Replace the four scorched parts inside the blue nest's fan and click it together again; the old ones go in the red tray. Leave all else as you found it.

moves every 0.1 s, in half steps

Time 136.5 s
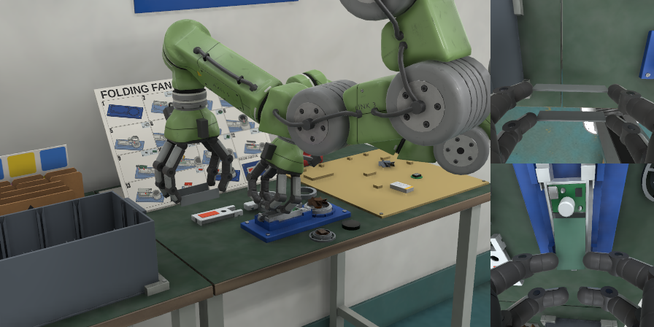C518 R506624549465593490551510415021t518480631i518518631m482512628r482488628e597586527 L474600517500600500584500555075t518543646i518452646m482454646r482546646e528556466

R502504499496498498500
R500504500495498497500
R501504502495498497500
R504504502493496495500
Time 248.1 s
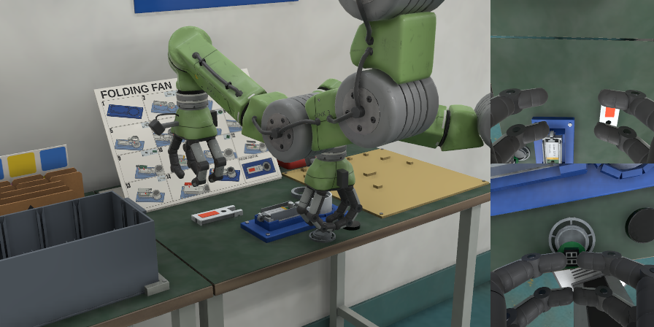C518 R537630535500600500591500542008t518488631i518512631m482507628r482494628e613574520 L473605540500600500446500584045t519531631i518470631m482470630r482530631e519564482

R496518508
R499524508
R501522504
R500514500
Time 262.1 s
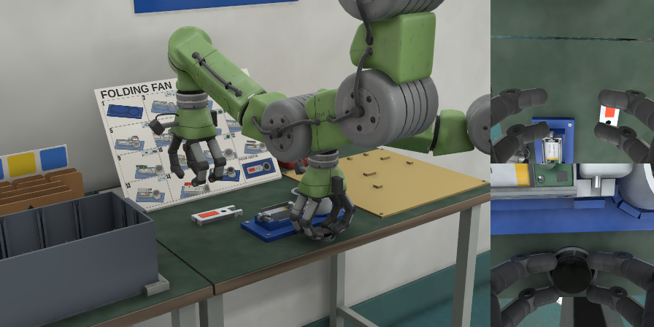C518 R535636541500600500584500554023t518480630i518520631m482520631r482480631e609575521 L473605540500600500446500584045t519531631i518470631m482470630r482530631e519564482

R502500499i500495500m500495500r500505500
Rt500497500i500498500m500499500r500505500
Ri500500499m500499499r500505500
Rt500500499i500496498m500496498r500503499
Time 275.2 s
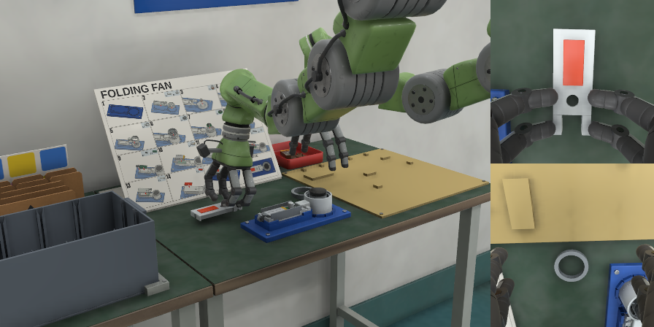C518 R539614605500600500554500416126t519426647i518574647m482574647r482426647e590568548 L485631573483598489445500583026t518521630i518479630m482476632r482524632e523561507

Rt500506500i500494500m500494500r500506500 L502486496m500508497r500492497
Rt500511500i500489500m500489500r500511500 L502464496r500492496
Rt500511500i500489500m500488500r500511500 L519446492m500509496r500491496
Rt500509499i500490499m500489499r500510499 L549440480
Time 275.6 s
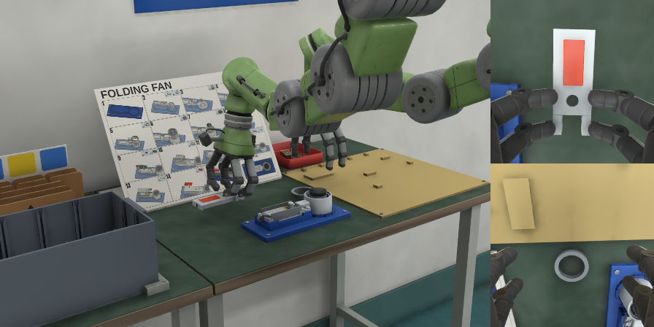C518 R539614605500600500554500416109t519437647i518563647m482562647r482437647e590567548 L488623572483598489445500583026t518521630i518479630m482476632r482524632e524561506

Rt500506499i500490499m500489499r500510499 L584452466m500510495r500490495
Rt500505500i500489500m500489500r500511500 L610472457500502497500r500489495
Rt500506500i500488500m500487500r500512500 L622490453m500511494r500489494
Rt500507500i500488500m500487500r500512500 L618498454500502497500r500488494
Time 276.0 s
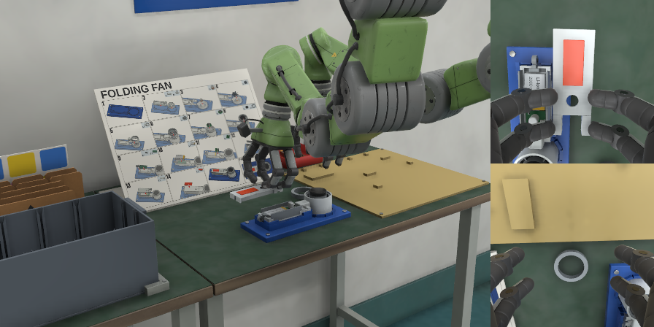C518 R540614605500600500554500416088t519445647i518549647m482548646r482451647e590567548 L510618563484598491445499584026t518521630i518479630m482476632r482524632e535568496

Rt500508500i500488500m500489500r500512500 L596506462m500512494
Rt500508500i500495500m500495500r500505500 L562520474m500513494r500487494
Rt500509500i500495500m500497500r500505500 L531522487497500497500r500487493
Rt500509500 Lm500514493r500486493
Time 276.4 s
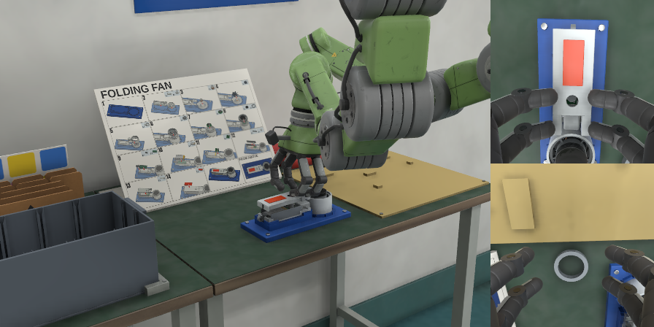C518 R539614605500600500554500416069t519455647i518541647m482540646r482459647e589567548 L522621559485598490446500584026t518521630i518479630m482476632r482524632e540571489

Rt500502500i500491499m500491499r500509499 L503502497
Rt500521496i500466491m500466491r500534491 Lm500515492r500485492
Rt500502500i500498500m500498500r500502500
Rt500499500i500509501m500510501r500491501 Lm500516492r500484492
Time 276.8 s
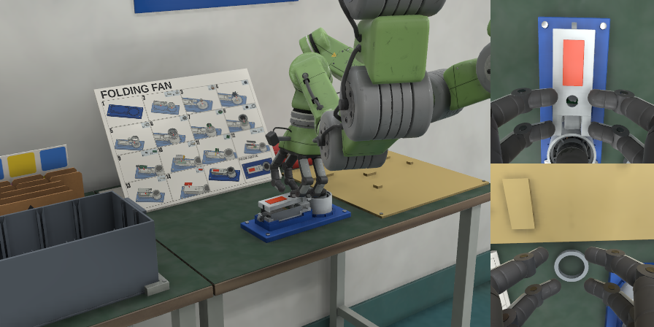C518 R539614605500600500554500416042t519466646i518524644m482524644r482476644e590567548 L522621559485598490446500584026t518521630i518479630m482476632r482524631e540571489

Rm500519504 Lm500517492
Rt500497500 Lr500483491
Lm500518491
L498502501491500495500r500482491
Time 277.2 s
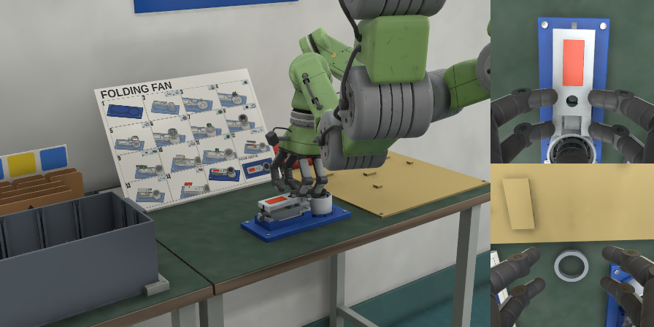C518 R539614605500600500554500416062t519461646i518538646m482538647r482462646e590567548 L522621559485598490446500584026t518521630i518479630m482476632r482524631e540571490

L500504503477500491500m500519490
L500506503477500491500r500481490
L501506502m500520490
L500506500m500520489r500480489
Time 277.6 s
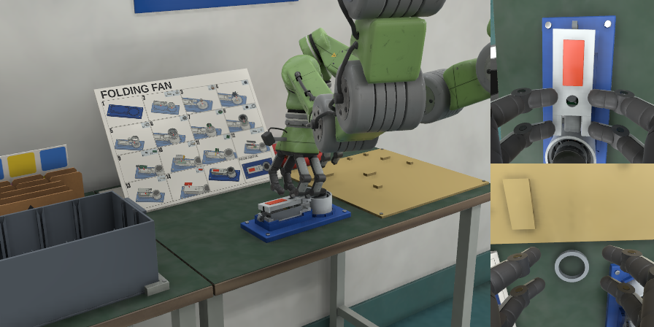C518 R539615605500600500554500416062t519461646i518539646m482539647r482461646e590568548 L522623560490597477446514583026t518521630i518479630m482476632r482524631e538566497

L499502498m500521489
L499500498503502500500
L497500497504502502500m500522488r500479488
L501502494505500503500
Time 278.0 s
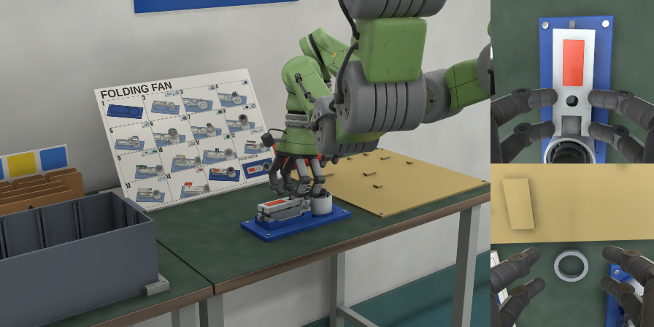C518 R539614605500600500554500416062t519461646i518539646m482539647r482461646e590568548 L521623560489597479447512584026t518521630i518479630m482476632r482524631e538567497

L504502492505500503500m500523487r500478487
L504500492511500507500
L502500490517500512500m500524487r500477487
L502500493516500510500m500524486
